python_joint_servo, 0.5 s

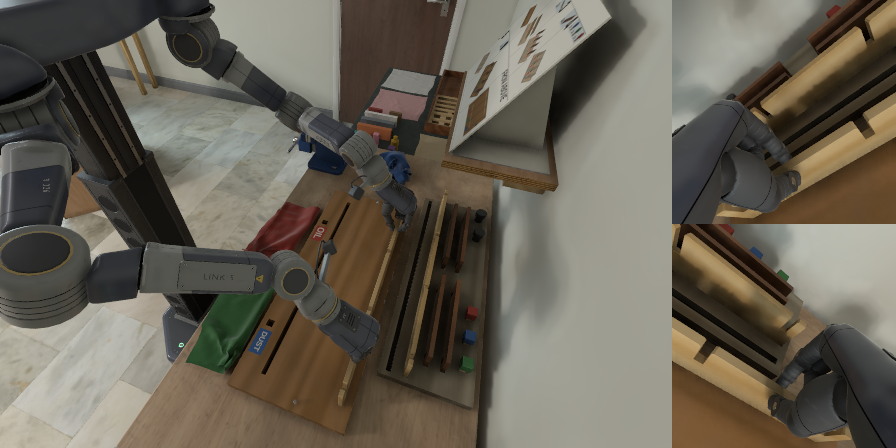R joints 36 82 -111 68 55 -38 57, 656 -217 78, 5 0 -100, 100 -1 5, 0, tips 15 38 123, 16 56 124, 6 45 63, -10 43 56, -22 42 51. L joints 20 51 -60 66 20 -62 37, 658 115 79, 5 0 -100, -100 1 -5, 0, tips 16 -38 124, 16 -56 124, 7 -45 63, -10 -43 56, -22 -42 51. Torso joints 693. Base. Camera 700 -485 720, -23 64 -74, 94 35 1
right.servo_j([0.628, 1.430, -1.946, 1.190, 0.954, -0.665, 0.990])
right.gripper.move(0.000)
right.move_thumb(0.015, 0.038, 0.123)
right.move_index(0.016, 0.056, 0.124)
right.move_middle(0.006, 0.045, 0.063)
right.move_ring(-0.010, 0.043, 0.056)
right.move_little(-0.022, 0.042, 0.051)
left.servo_j([0.347, 0.890, -1.045, 1.153, 0.343, -1.089, 0.644])
left.gripper.move(0.000)
left.move_thumb(0.016, -0.038, 0.124)
left.move_index(0.016, -0.056, 0.124)
left.move_middle(0.007, -0.045, 0.063)
left.move_ring(-0.010, -0.043, 0.056)
left.move_little(-0.022, -0.042, 0.051)
torso.move(0.693)
base.move(0.000, 0.000, 0.000)

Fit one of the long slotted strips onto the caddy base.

right.servo_j([0.623, 1.417, -1.947, 1.176, 0.947, -0.657, 0.990])
right.gripper.move(0.001)
right.move_thumb(0.017, 0.056, 0.116)
right.move_index(0.019, 0.038, 0.116)
right.move_middle(0.006, 0.045, 0.062)
right.move_little(-0.021, 0.041, 0.052)
left.servo_j([0.340, 0.886, -1.045, 1.137, 0.339, -1.075, 0.647])
left.move_thumb(0.020, -0.056, 0.116)
left.move_index(0.020, -0.036, 0.116)
left.move_middle(0.006, -0.045, 0.063)
left.move_ring(-0.011, -0.044, 0.055)
